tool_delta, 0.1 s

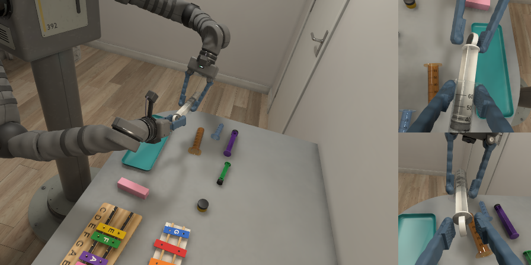R 16 550 701, 49 36 79, 86 -35 -37, 32. L 52 542 789, -24 86 -45, -91 -5 41, 31. Camera 688, 11 64 76, 99 -17 0

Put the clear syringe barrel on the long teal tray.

R496506472500500500500 L504504504500500499492
